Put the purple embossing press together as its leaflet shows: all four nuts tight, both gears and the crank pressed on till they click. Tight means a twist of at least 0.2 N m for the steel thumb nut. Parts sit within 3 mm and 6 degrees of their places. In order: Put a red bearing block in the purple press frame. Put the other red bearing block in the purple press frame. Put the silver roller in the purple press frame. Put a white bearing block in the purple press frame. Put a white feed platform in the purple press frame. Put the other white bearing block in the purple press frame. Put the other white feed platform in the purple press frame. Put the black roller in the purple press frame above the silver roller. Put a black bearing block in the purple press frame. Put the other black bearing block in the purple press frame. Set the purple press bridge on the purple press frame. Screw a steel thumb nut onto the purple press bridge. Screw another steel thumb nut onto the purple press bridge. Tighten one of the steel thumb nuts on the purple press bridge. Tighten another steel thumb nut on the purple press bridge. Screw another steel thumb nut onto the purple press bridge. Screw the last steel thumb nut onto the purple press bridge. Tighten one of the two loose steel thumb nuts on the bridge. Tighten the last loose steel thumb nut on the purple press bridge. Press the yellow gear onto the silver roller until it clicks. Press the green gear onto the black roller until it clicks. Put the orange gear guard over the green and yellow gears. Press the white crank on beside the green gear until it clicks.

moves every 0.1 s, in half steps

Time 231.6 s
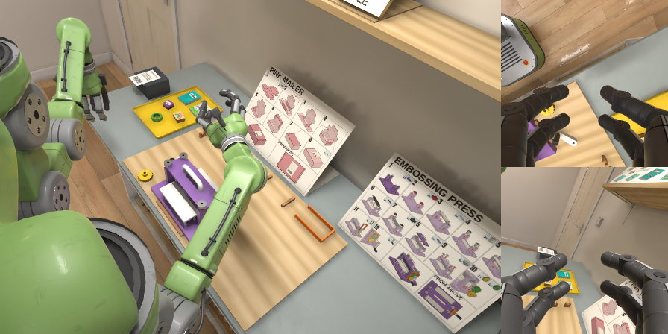C548 R493629418467508594583455533036t518474646i518526646m482526646r482474647e481636290 L398669455500600500484500599034t519525647i518475647m482475647r482525646e408631383

R501594456447476476500
R515590448446480478500 L501498498
R526582441446484480500
R534574438447490481500
R541568434450494479500
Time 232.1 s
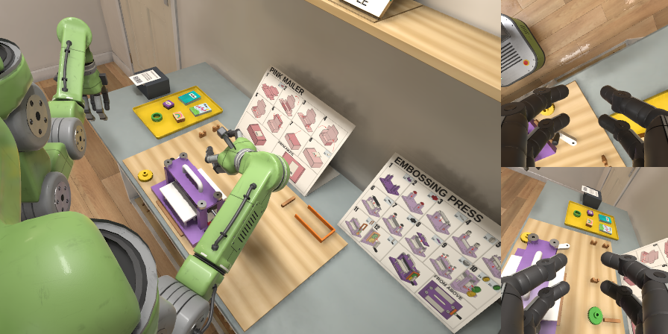C548 R500653403462556574569464563036t518474646i518526646m482526646r482474647e484634292 L399669455500600499485501599034t519525647i518475647m482475647r482525646e408631383

R549560431450496479500
R554554428452500480500
R559544426452502480500
R562536423452502480500
R567526422454504479500
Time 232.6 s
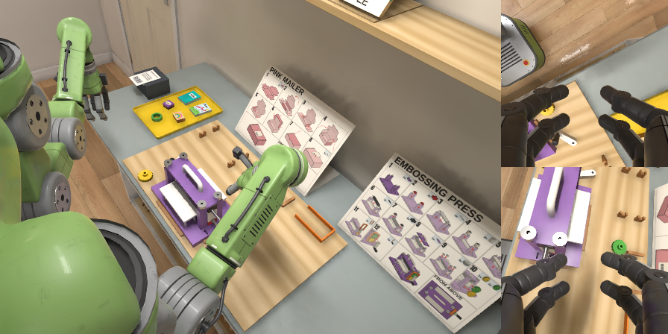C548 R516667383476587542565482574036t518474646i518526646m482526646r482474647e488632294 L399669455500600499485501599034t519525647i518475647m482475647r482525646e408631383

R568522420457506478500
R568512420457508478500
R568504420459508479500
R567496422461508479500
R561494427463508480500
